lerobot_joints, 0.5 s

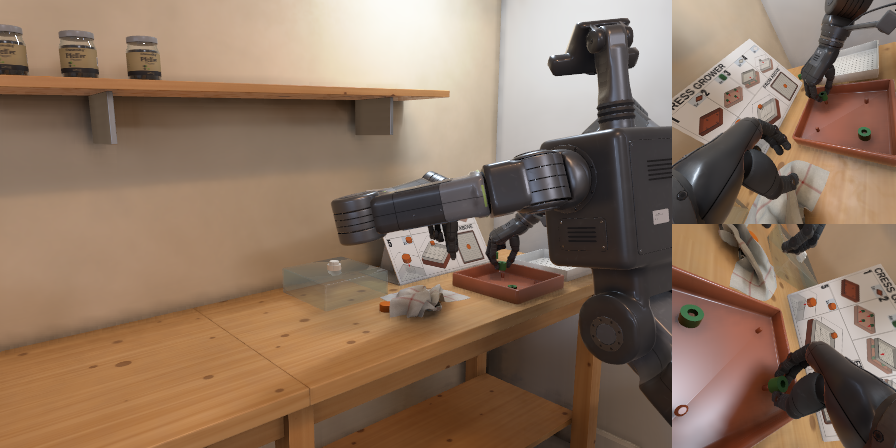R joints -50 142 25 116 23 -13 71, 487 -182 748, 16 -12 -98, 57 82 0, 14, tips 15 31 124, 24 62 126, 7 57 126, -10 42 56, -22 42 51. L joints 81 49 -78 125 59 -56 42, 442 58 829, -2 -18 -98, -76 64 -10, 35, tips 15 -21 125, 24 -72 126, 7 -72 125, -10 -41 66, -22 -39 59. Torso joints 182. Base. Camera -558 1005 1156, 85 -50 -18, -51 -86 -2
{"right_j1.pos": -49.8, "right_j2.pos": 142.3, "right_j3.pos": 24.7, "right_j4.pos": 116.2, "right_j5.pos": 22.9, "right_j6.pos": -13.2, "right_j7.pos": 70.9, "right_grip.pos": 15, "right_thumb_x.pos": 15.1, "right_thumb_y.pos": 30.8, "right_thumb_z.pos": 124.3, "right_index_x.pos": 24.3, "right_index_y.pos": 62.1, "right_index_z.pos": 126.0, "right_middle_x.pos": 6.5, "right_middle_y.pos": 57.3, "right_middle_z.pos": 125.7, "right_ring_x.pos": -10.2, "right_ring_y.pos": 42.2, "right_ring_z.pos": 56.3, "right_little_x.pos": -21.8, "right_little_y.pos": 41.9, "right_little_z.pos": 51.2, "left_j1.pos": 80.9, "left_j2.pos": 49.0, "left_j3.pos": -77.7, "left_j4.pos": 125.4, "left_j5.pos": 59.3, "left_j6.pos": -56.0, "left_j7.pos": 42.1, "left_grip.pos": 37, "left_thumb_x.pos": 14.9, "left_thumb_y.pos": -21.4, "left_thumb_z.pos": 124.8, "left_index_x.pos": 23.8, "left_index_y.pos": -71.7, "left_index_z.pos": 125.6, "left_middle_x.pos": 6.7, "left_middle_y.pos": -71.7, "left_middle_z.pos": 125.1, "left_ring_x.pos": -9.6, "left_ring_y.pos": -40.7, "left_ring_z.pos": 66.0, "left_little_x.pos": -21.7, "left_little_y.pos": -39.3, "left_little_z.pos": 59.1, "t1.pos": 181.6, "forward.pos": 0.0, "left.pos": 0.0, "turn_left.pos": 0.0}

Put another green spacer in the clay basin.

{"right_j1.pos": -50.5, "right_j2.pos": 142.0, "right_j3.pos": 25.2, "right_j4.pos": 116.1, "right_j5.pos": 22.6, "right_j6.pos": -13.5, "right_j7.pos": 70.9, "right_grip.pos": 0, "right_thumb_x.pos": 16.6, "right_thumb_y.pos": 43.3, "right_thumb_z.pos": 120.6, "right_index_x.pos": 23.0, "right_index_y.pos": 55.1, "right_index_z.pos": 124.0, "right_middle_x.pos": 5.9, "right_middle_y.pos": 52.1, "right_middle_z.pos": 122.7, "right_ring_x.pos": -10.6, "right_ring_y.pos": 42.5, "right_ring_z.pos": 56.0, "right_little_x.pos": -21.2, "right_little_y.pos": 41.3, "right_little_z.pos": 51.5, "left_j1.pos": 80.9, "left_j2.pos": 49.0, "left_j3.pos": -77.7, "left_j4.pos": 125.5, "left_j5.pos": 59.2, "left_j6.pos": -55.9, "left_j7.pos": 42.1, "left_grip.pos": 37, "left_thumb_x.pos": 15.0, "left_thumb_y.pos": -21.5, "left_thumb_z.pos": 124.8, "left_index_x.pos": 23.8, "left_index_y.pos": -72.3, "left_index_z.pos": 125.6, "left_middle_x.pos": 6.7, "left_middle_y.pos": -71.3, "left_middle_z.pos": 125.0, "left_ring_x.pos": -9.6, "left_ring_y.pos": -40.7, "left_ring_z.pos": 66.2, "left_little_x.pos": -21.6, "left_little_y.pos": -39.3, "left_little_z.pos": 59.2, "t1.pos": 181.7, "forward.pos": -0.2, "left.pos": 0.1, "turn_left.pos": 0.0}
